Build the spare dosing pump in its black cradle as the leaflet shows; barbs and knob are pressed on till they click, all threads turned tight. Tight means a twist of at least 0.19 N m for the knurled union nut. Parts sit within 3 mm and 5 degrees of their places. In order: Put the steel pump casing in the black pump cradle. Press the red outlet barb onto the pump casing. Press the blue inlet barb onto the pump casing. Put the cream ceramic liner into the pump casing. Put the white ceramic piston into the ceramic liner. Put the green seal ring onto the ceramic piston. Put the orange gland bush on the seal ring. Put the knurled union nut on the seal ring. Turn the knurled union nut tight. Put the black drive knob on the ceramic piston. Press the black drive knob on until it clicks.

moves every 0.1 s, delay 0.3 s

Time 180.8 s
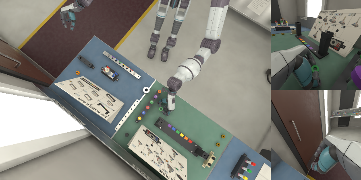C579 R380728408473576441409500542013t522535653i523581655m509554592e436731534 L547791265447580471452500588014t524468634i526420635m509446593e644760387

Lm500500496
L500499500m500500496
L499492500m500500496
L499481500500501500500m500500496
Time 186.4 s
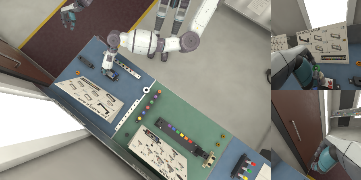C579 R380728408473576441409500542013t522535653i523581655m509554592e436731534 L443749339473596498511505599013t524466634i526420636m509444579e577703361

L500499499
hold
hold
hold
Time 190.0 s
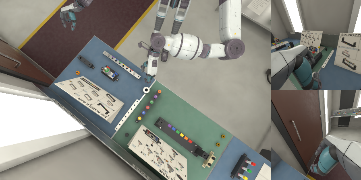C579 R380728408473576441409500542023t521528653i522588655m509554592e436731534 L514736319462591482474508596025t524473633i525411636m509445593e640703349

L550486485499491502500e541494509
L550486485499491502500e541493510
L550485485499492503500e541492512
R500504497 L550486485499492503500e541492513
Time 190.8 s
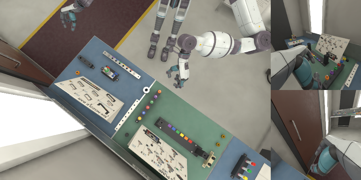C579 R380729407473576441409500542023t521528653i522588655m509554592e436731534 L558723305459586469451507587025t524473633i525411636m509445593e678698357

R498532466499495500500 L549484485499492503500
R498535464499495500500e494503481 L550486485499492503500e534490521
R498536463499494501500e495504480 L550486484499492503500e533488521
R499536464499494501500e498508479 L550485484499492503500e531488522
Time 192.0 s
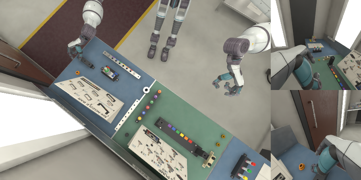C579 R378770365487574435402500520023t521528653i522588655m509554592e433740509 L622703285461578450422501562025t524473633i525411636m509445593e719684384

R500505495
R500502499500500500500 L501500500
hold
hold
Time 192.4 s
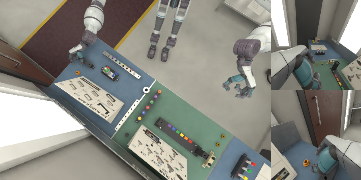C579 R378776358489573433401500516023t521528653i522588655m509554592e435744503 L632700282462576448418500558025t524473633i525411636m509445593e724682389

hold
R498504494
R497509486
R496513480
R495513477e504507476
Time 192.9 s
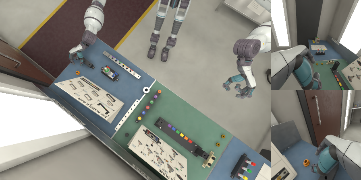C579 R378777358489574433401500517023t521528653i522588655m509554592e436744502 L632700282463576447418500558025t524473633i525411636m509445593e724682389

R495511478e503505476
R496509482e504505479
R498509486e504505484
R499509490
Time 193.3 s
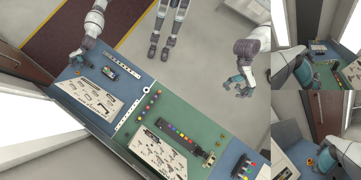C579 R376781350489574433401500517023t521528653i522588655m509554592e437747494 L632700282463576447418500558025t524473633i525411636m509445593e724682389

R500507495
R499501498
hold
Rt500502500i500499500
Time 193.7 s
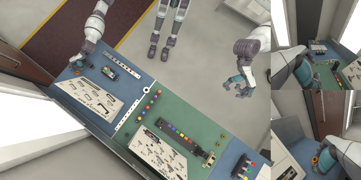C579 R375786344489574433401500517023t521528653i522588655m509554592e439749486 L632700282463576447418500558025t524473633i525411636m509445593e724682389

Rt499506500i500496500
hold
Rt499505500i500496500
Rt500504500i501496500
Rt500504500i501496500
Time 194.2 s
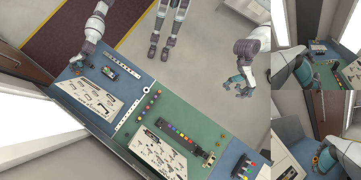C579 R375786343489574433401500517021t522530653i522587655m509554592e439750486 L632700282463576447418500558025t524473633i525411636m509445593e724682389

Rt499504500i500496500
Rt499504500i500496500
Rt499504500i500496500
Rt499505500i500496500
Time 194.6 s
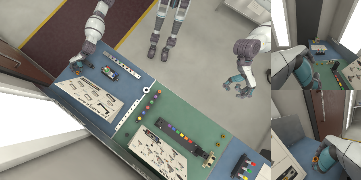C579 R375786343489574433401500517013t522535653i523582655m509554592e439750486 L632700282463576447418500558025t524473633i525411636m509445593e724682389

Rt500503499
Rt500507498i501494498m500500497
Rt500508497i501492497m500499496
Rt500505498i501495498
Rt500507499i501494499m500500496
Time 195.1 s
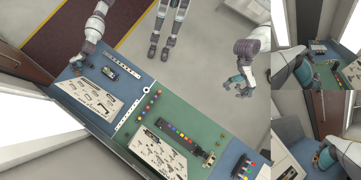C579 R375786343489574433401500517008t522538654i523579655m509554592e439749486 L632700282463576447418500558025t524473633i525411636m509445593e724682389

Rt500507499m500500496
Rm500500496
Rm500500496
hold
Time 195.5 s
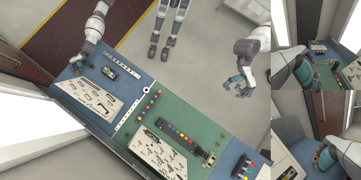C579 R375786343489574433401500517007t522539653i524578654m509554588e439750486 L632700282463576447418500558025t524473633i525411636m509445593e724682389

Rm500500497
Rm500501497
hold
R499501500
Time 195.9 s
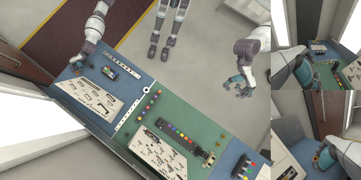C579 R375786343489574433401500517006t522539653i524578655m509554582e439750486 L632700282463576447418500558025t524473633i525411636m509445593e724682389

hold
Rt500507498i501493498
Rt500506498
Rt500508498i501492498m500501499
R501496500t500507498i501493498
R502488500
R509480500500499500500i501494498
R520476501500497500500
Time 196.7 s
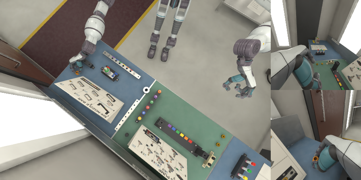C579 R375786343489574433401500517007t522539653i524578655m509555580e439749486 L632700282463576447418500558025t524473633i525411636m509445593e724682389

R531474503500496500500e494493513
R537472503500495500500
R539471503500494500500t501508498i501492498
R539471503500494500500t501510498i501490498
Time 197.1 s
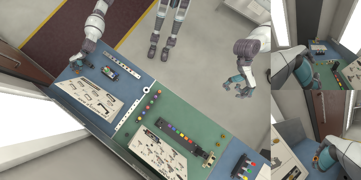C579 R379779344490574433401500515007t522539653i524578654m509556579e438748488 L632700282463576447418500558025t524473633i525411636m509445593e724682389

R539471503501494500500t501511497i501489497e494492509
R540472502501494499500t502512497i502488497e493491507
R540471502500494499500t502514496i502486496e494493505
R540471503500494499500e496495503
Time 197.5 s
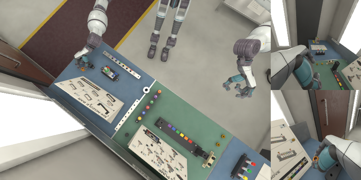C579 R396766345494573432400499508007t522540653i524578655m509556579e436746493 L632700282462576447418500558025t524473633i525411636m509445593e724682389

R540471503500494500500e496495501
R539470502500494500500e496494498
R537473502500494499500e496496496
R534475502500494499500e496496495
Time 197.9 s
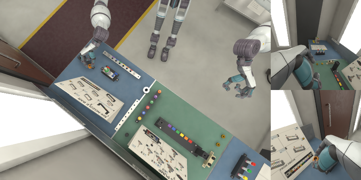C579 R413754347500574432400500500006t522540653i523577655m509556579e434743495 L632700282463576447418500558025t524473633i525411636m509445593e724682389

R527481502
R519485501500497500500
R511492500t502512497i502489497m500500499
R505496500t501507498i501493498
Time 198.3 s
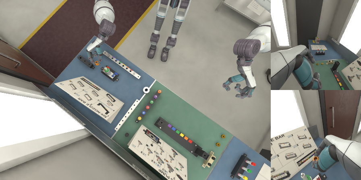C579 R430743348505574433400500492006t522540653i523577655m509556579e433742494 L632701282463576448418500558025t524473633i525411636m509445593e724682389

R502498500500499499500t501506499i501494499
Rm500500501
hold
hold
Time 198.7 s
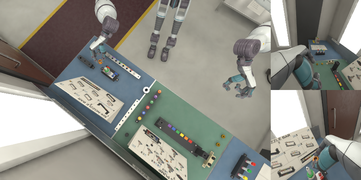C579 R435738349507574433401499489007t522540653i524578655m509556578e433742492 L632700282463576447418500558025t524473633i525411636m509445593e724682389

hold
R505501493
R510502486
R514503481
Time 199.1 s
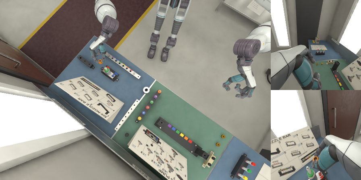C579 R436738349508574433401500488007t522539654i524578655m509556579e433742493 L632700282463576447418500558025t524473633i525411636m509445593e724682389

R516503480e508509477
R512506485499500501500e507507484
R506509492e506506494
R502512498e504505501
